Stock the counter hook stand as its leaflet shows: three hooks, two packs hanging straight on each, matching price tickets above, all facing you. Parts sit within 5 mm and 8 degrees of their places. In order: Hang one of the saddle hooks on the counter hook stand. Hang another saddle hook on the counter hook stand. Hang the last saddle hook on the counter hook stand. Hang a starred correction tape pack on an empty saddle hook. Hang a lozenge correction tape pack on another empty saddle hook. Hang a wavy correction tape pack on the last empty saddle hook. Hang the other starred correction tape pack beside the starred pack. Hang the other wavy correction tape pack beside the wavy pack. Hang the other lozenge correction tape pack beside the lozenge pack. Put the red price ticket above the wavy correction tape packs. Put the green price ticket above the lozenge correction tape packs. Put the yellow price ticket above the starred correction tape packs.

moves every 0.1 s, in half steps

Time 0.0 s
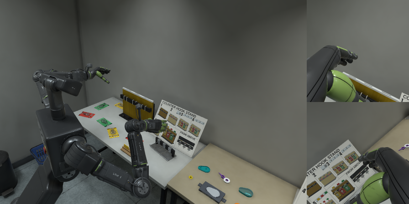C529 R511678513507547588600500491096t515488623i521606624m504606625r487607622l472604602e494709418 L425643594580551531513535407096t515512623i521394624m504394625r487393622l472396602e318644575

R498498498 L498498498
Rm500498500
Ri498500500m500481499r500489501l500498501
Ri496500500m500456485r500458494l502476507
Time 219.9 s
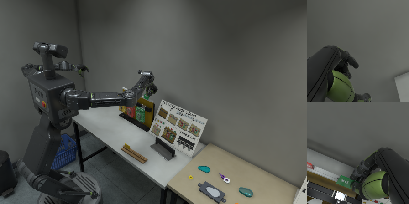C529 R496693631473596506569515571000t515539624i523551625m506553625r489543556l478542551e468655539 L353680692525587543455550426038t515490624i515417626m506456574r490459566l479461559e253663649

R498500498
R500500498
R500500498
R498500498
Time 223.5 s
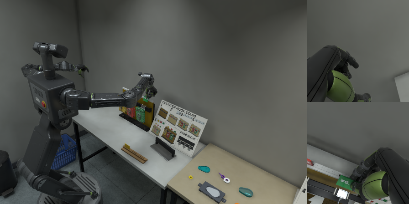C529 R495698631470595503570519569000t515539624i523551625m506553625r489543556l478542551e468657540 L353680692525587543455550426038t515490624i515417626m506456574r490459566l479461559e253663649

R500502498
R500504498500500502500
hold
R499502496498500500500
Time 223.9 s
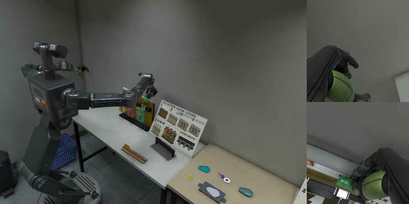C529 R495698631470595503570520569000t515539624i523551625m506552625r489543556l478542551e468657540 L352680692525587543455550426038t515490624i515417626m506456574r490459566l479461559e253663649

hold
R500498498500500500500
hold
hold
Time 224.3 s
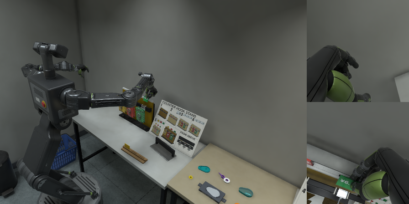C529 R495698631470595503570520569000t515539624i523551625m506553625r489543556l478542551e468657540 L353680692525587543455550426038t515490624i515417626m506456574r490459566l479461559e253663649

hold
hold
R500488498
R500478498
R498472498
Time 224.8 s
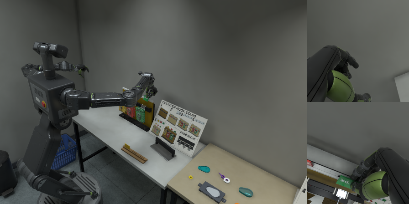C529 R495696631470595503570520569000t515539624i523551625m506553625r489543556l478542551e468656540 L353680692525587543455550426038t515490624i515417626m506456574r490459566l479461559e253663649

R498470498
R499470496
R498472498
R502478498505498497500
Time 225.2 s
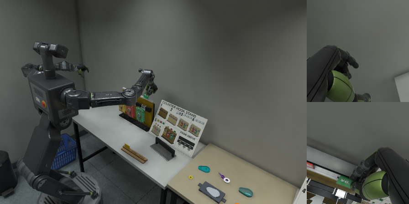C529 R495690631470595503570520569000t514539624i523551625m506553625r489543556l478542551e468653541 L353680692525587543455550426038t515490624i515417626m506456574r490459566l479461559e253663649

R504482499509496495500
R502490498506498497500
R500496498
hold
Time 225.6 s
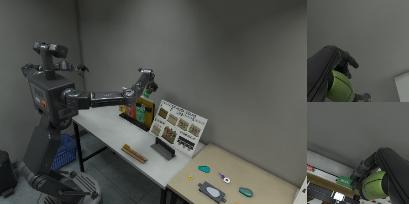C529 R496688631472596506569515571000t514539624i523551625m506553625r489543556l478542551e468653539 L353680692525587543455550426038t515490624i515417626m506456574r490459566l479461559e253663649

hold
R498498498502500498500
R496500497507500491500
R497502495512502484500
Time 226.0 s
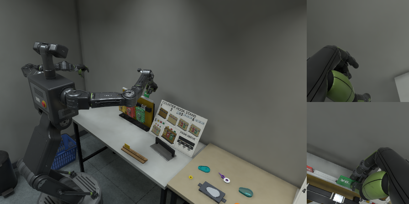C529 R496688631477597510570509571000t514539624i523551625m506553625r489543556l478542551e468654537 L353680692525587543455550426038t515490624i515417626m506456574r490459566l479461559e253663649

R495502495517504480500
R495502495519502480500
R495504495514500488500
R496506497507500493500
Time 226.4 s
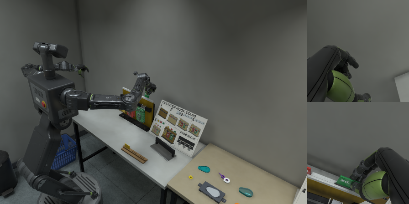C529 R496690631489597521571493570000t514539624i522551625m506553625r489543556l478542551e470657529 L353680692525587543455550426038t515490624i515417626m506456574r490459566l479461559e253663649

R498506500
R498506498
R498506498
R498504498
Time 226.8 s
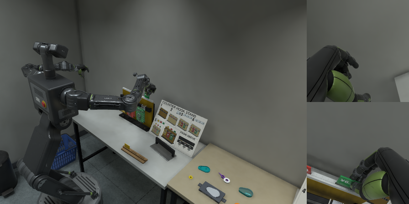C529 R496691631490597521571492570000t514539624i522551625m506553625r489543556l478542551e470658528 L353680692525587543455550426038t515490624i515417626m506456574r490459566l479461559e253663649

R500504498
R500506498
R498506498
R498506498
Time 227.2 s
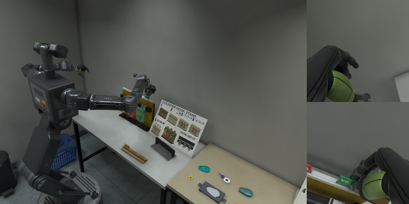C529 R496693632490597521571492570000t514539624i522551625m506553625r489543556l478542551e470658528 L353680692525587543455550426038t515490624i515417626m506456574r490459566l479461559e253663649

R501508496500502500500e500494498
R501508496e500496500
R498506498
R498508498
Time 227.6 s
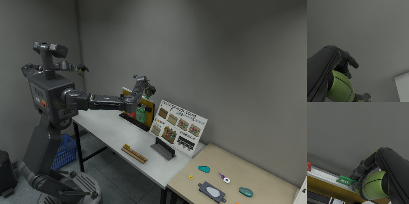C529 R496695631490597522571492570000t514539624i522551625m506553625r489543556l478542551e470658528 L353680692525587543455550426038t515490624i515417626m506456574r490459566l479461559e253663649

R498498498
hold
hold
hold
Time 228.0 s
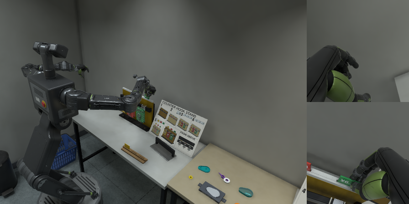C529 R496695631490597521571492570000t514539624i522551625m506553625r489543556l478542551e470658528 L353680692525587543455550426038t515490624i515417626m506456574r490459566l479461559e253663649

hold
hold
R500498498t501513495i499491496
Rt500506498i500496499m500497499
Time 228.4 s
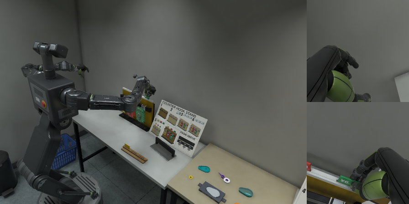C529 R496695631490597521571492570000t514539624i523551625m506553625r489543556l478542551e470658528 L353680692525587543455550426038t515490624i515417626m506456574r490459566l479461559e253663649

Rt500499500i499500500m500501500
Rt500498500i500502500m500502500
Rt500496500i499505500m500504500
Rt500495500i500509500m500507500r500499502l500499502
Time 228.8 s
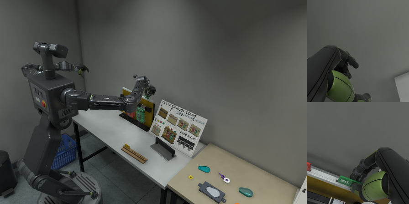C529 R496695631490597521571492570005t514536624i523554625m506556625r489543556l478542551e470658528 L353680692525587543455550426038t515490624i515417626m506456574r490459566l479461559e253663649

Rt501495500r501498504l500499503
Rt501498500i501504500r500498507l501498506
Ri501501500m500501500l501499504
R498488498
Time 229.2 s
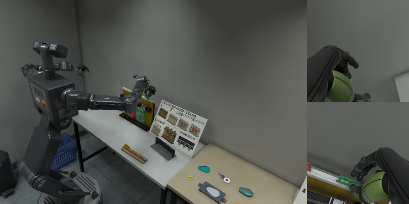C529 R496695631490597521571492570013t515532624i524560625m506561626r490541563l478540556e470658528 L353680692525587543455550426038t515490624i515417626m506456574r490459566l479461559e253663649

R498470498r500500502l500500502
R498460498r500500502
R498458498
R500468498r500500502l501500501
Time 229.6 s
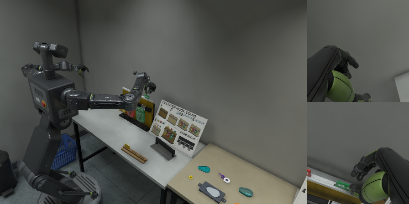C529 R496687631490597522571492570013t515533624i524560625m506561626r490541565l478540558e470656528 L353680692525587543455550426038t515490624i515417626m506456574r490459566l479461559e253663649

R500484498l501500501
hold
Rl500499501
Rt500499500i500502500m500502500
R495492495498494498500t500496500i500504500m500504500
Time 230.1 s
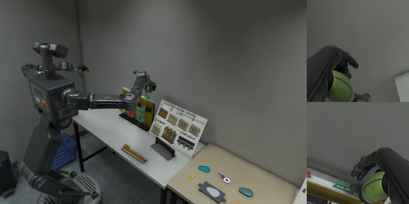C529 R496686631490597521571492570014t515532624i524561625m506562626r490541566l478539559e470655529 L353680692525587543455550426038t515490624i515417626m506456574r490459566l479461559e253663649

R491480493497486494500i500504500
R484480482493474491500
R474492466491462491500
R466508453489454492500
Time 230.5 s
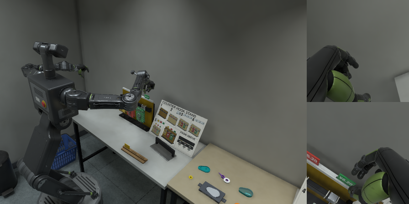C529 R491684626492599514552492585021t515529624i524565625m506565626r490541566l478539559e470654526 L353680692525587543455550426038t515490624i515417626m506456574r490459566l479461559e253663649

R463520446487448494500
R463528444486446496500
R463534446488448498500e499506466
R463538444488448498500
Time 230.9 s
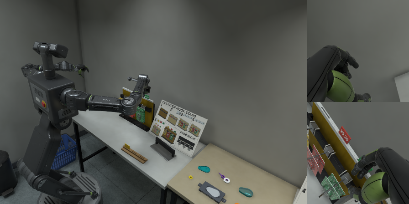C529 R483691614493600501515500599021t515529624i524565625m506565626r490541566l478539559e470656517 L353680692525587543455550426038t515490624i515417626m506456574r490459566l479461559e253663649

R467538445486448500500
R469540445486448502500
R469540447486448502500
R471540448486448502500
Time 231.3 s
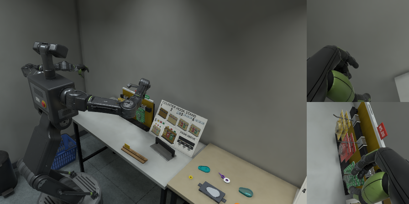C529 R476700602495599487475511596021t515529624i524565625m506565626r490541566l478539559e469659513 L353680692525587543455550426038t515490624i515417626m506456574r490459566l479461559e253663649

R473540448485448504500
R475540448485448504500
R475540450487448504500
R477540450487448504500
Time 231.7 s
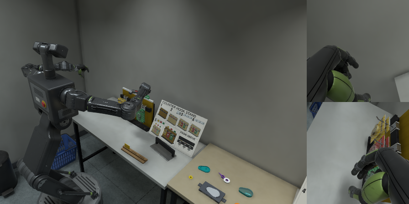C529 R471709590499597476439518577021t515529624i524565625m506565626r490541566l478539559e469662513 L353680692525587543455550426038t515490624i515417626m506456574r490459566l479461559e253663649

R478540453485448504500
R480538453485448504500e500504512
R480538453487448506500
R482538453487448506500
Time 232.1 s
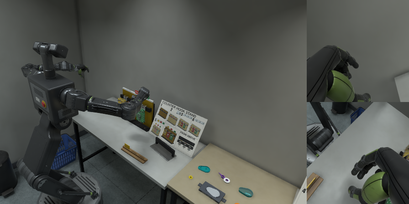C529 R467718579507594467413522544021t515529624i524565625m506565626r490541566l478539559e469664515 L353680692525587543455550426038t515490624i515417626m506456574r490459566l479461559e253663649

R482540453487448506500
R484538455489448507500
R486538456489450507500
R486536456489450507500
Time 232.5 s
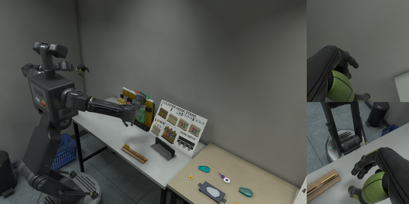C529 R464727569516592464402519505021t515529624i524565625m506565626r490541566l478539559e469668517 L353680692525587543455550426038t515490624i515417626m506456574r490459566l479461559e253663649

R486536456489448509500
R488536456489448509500
R490538458491448507500
R491538460493448509500e498508502
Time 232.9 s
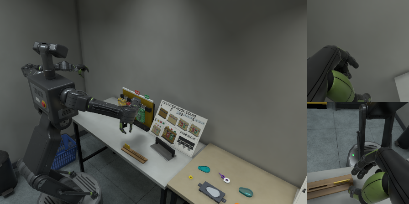C529 R462736560525590465407512464021t515529624i524565625m506565626r490541566l478539559e468671518 L353680692525587543455550426038t515490624i515417626m506456574r490459566l479461559e253663649

R491538460493448509500e499504504
R493538463495450509500e501498506
R494538467496452512500e499502504
R497534477498458512500e498508502
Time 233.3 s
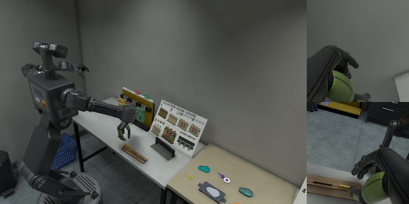C529 R461745553530591472427503432021t515529624i524565625m506565626r490541566l478539559e468672519 L353680692525587543455550426038t515490624i515417626m506456574r490459566l479461559e253663649

R498532486501468510500e497510504
R499520492501480506500
R499506496
R498500498500498500500
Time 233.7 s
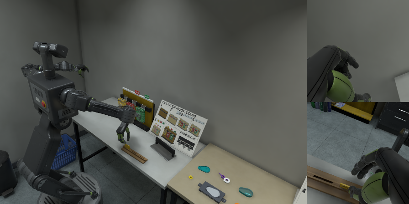C529 R461749552529593476436501423021t515529624i524565625m506565626r490541566l478539559e467673519 L353680692525587543455550426038t515490624i515417626m506456574r490459566l479461559e253663649

hold
hold
R500506502500500502500
R501520508500496502500
R501528508
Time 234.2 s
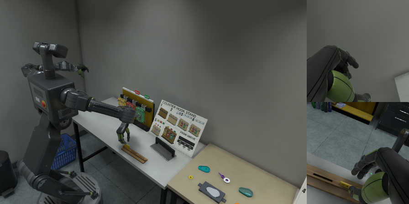C529 R461751553529593476437500422021t515529624i524565625m506565626r490541566l478539559e467675521 L353680692525587543455550426038t515490624i515417626m506456574r490459566l479461559e253663649

R499526504
R498524500
R500524498
R500518498
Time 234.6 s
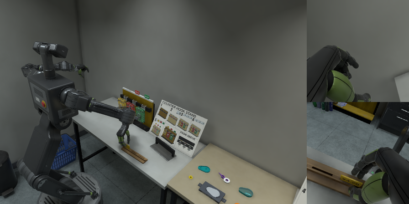C529 R462757554529593476438500422021t515529624i524565625m506565626r490541566l478539559e466678523 L353680692525587543455550426038t515490624i515417626m506456574r490459566l479461559e253663649

hold
hold
Rt500504500i500495500m500494500
hold
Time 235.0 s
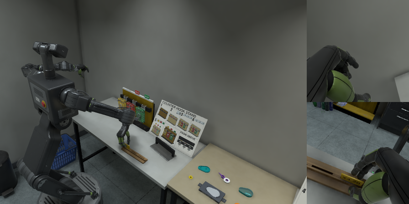C529 R462758554529593477438500422017t515530624i524562625m506562626r490541566l478539559e466678523 L353680692525587543455550426038t515490624i515417626m506456574r490459566l479461559e253663649

Rt500504500i500495500
Rt500503500i500495500m500494499
Rt500503500i500495500m500494499
Rt500503500i500495500m500495500
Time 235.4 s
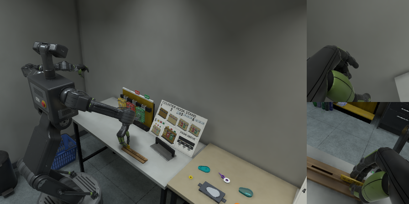C529 R462758554529593477438500422006t515534624i524556626m507555625r490541566l478539559e466678523 L353680692525587543455550426038t515490624i515417626m506456574r490459566l479461559e253663649

Rt500504500i500495500m500495500
Rt500504500i500495500m500496500
Rt500504500m500499500
Rt500503499i499498499m499498499
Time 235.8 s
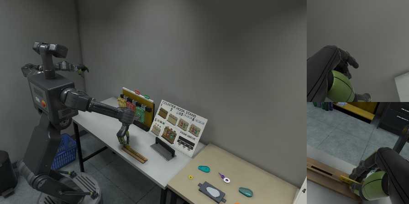C529 R462758554529593477438500422001t515537625i524552626m507553626r490541566l478539559e466678523 L353680692525587543455550426038t515490624i515417626m506456574r490459566l479461559e253663649

Rt501509497i498496498m499495497r500500498l501501498
Rt501515494i498493496m499491495r500500497
Rt502516494l501501497
Ri498492497m499491496r500500497
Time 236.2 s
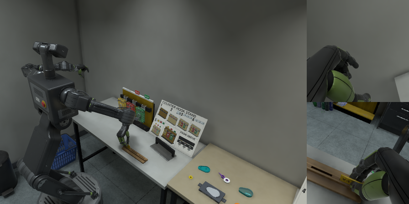C529 R462758554529593477438500422000t515539624i524552625m506552625r490541564l479540557e466678523 L353680692525587543455550426038t515490624i515417626m506456574r490459566l479461559e253663649

Rr500500497l501500498
Rt501515495l500500498
Rm500492496r500500497l500500498
R498496498
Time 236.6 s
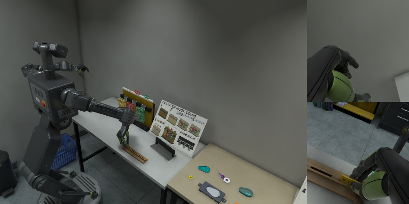C529 R462758554529593477438500422000t515538624i523552625m506551625r490541560l479540554e466678523 L353680692525587543455550426038t515490624i515417626m506456574r490459566l479461559e253663649

R498484498t501515494r500501497l500501498
R500472498
R500468500500502500500
R498468500500508500500r500501498l500501498
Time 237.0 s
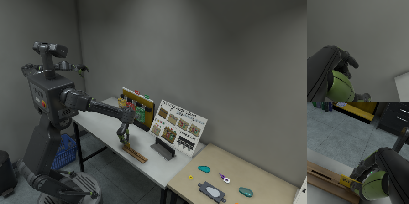C529 R461752554529593476437500423000t515539624i523552625m506551625r490541558l478541553e467676522 L353680692525587543455550426038t515490624i515417626m506456574r490459566l479461559e253663649

R497466504500520498500
R496464512501532494500
R491460523499544494500r500501499
R487452535501552494500
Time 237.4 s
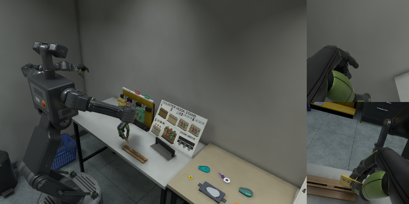C529 R460744558524592469418503443000t515539624i523552625m506551625r490542556l478542551e467674521 L353680692525587543455550426038t515490624i515417626m506456574r490459566l479461559e253663649

R484448544501554492500e505482511
R483450548503554494500e505480511
R481450552503554496500
R482450554505554497500
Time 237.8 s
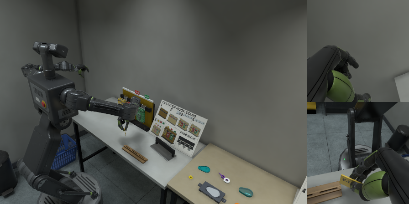C529 R455733569514592462402507481000t515539624i523552625m506551625r490543556l478542551e468670523 L353680692525587543455550426038t515490624i515417626m506456574r490459566l479461559e253663649

R484450558505554495500
R484452560505554495500
R483452562505554497500
R485452563506554499500
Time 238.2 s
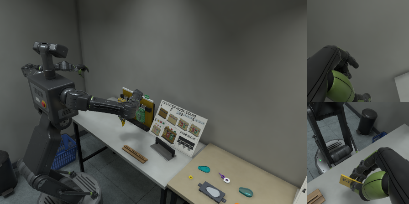C529 R452722583501593462403510523000t515539624i523552625m506551625r490543556l478542551e469668525 L353680692525587543455550426038t515490624i515417626m506456574r490459566l479461559e253663649

R487452567506554499500e503480508
R489454567506554497500
R491454567506554497500
R491454567506554499500
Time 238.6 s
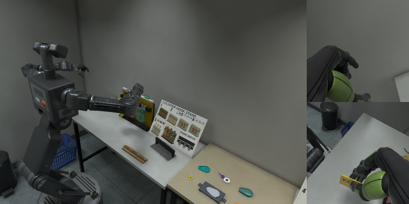C529 R449712599488594469421510561000t515539624i523552625m506551625r490543556l478542551e469664527 L353680692525587543455550426038t515490624i515417626m506456574r490459566l479461559e253663649

R492454570508554499500
R494454572508556499500t500515495
R496456572508554499500
R498456572508554499500e500480516
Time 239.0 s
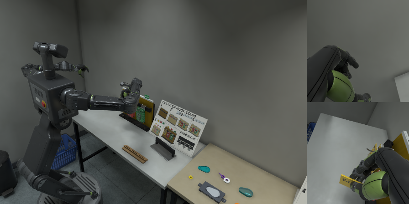C529 R447703616478596481453506588000t515539624i523552625m506551625r490543556l478542551e469661529 L353680692525587543455550426038t515490624i515417626m506456574r490459566l479461559e253663649

R500456575506556501500e499476520
R504458577506554501500e498472530
R506462577508554501500
R507460580508556501500
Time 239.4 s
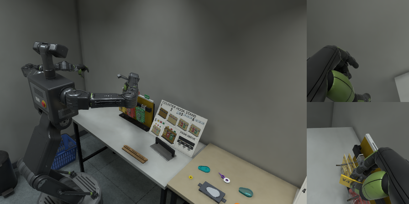C529 R448694635472596497493502600000t515539624i523552625m506551625r490543556l478542551e469655535 L353680692525587543455550426038t515490624i515417626m506456574r490459566l479461559e253663649

R508464578506554503500
R509466580506554503500
R513470581506556503500
R515476579505554505500
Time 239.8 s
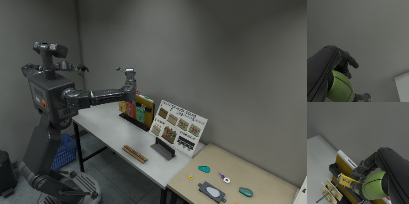C529 R450687653471595512534498594000t515539624i523552625m506551625r490543556l478542551e466650546 L352680692525587543455550426038t515490624i515417626m506456574r490459566l479461559e253663649

R516486575503552506500e473474563
R515498565503550506500
R512512542501540506500
R509522519501528506500
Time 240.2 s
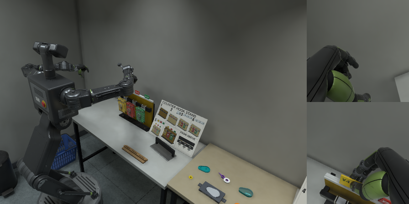C529 R453687667471593523563500578000t515539624i523552625m506551625r490543556l478542551e461646558 L352680692525587543455550426038t515490624i515417626m506456574r490459566l479461559e253663649

R505516505499516504500
Rt499515494i499492497
hold
hold
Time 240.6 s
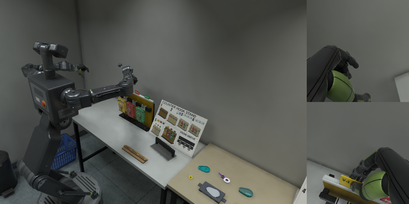C529 R454689667471593524566501575000t515539624i524552625m506551625r490543556l478542551e460647559 L353680692525587543455550426038t515490624i515417626m506456574r490459566l479461559e253663649

hold
R501498496
hold
hold
R501498494
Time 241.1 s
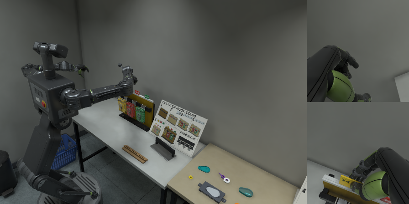C529 R454689667471593524566501575000t515539624i524552625m506551625r490543556l478542551e460647559 L352680692525587543455550426038t515490624i515417626m506456574r490459566l479461559e253663649

R503500496503500496500
R502504498507500493500
R500508498509502493500
R500508498507502493500
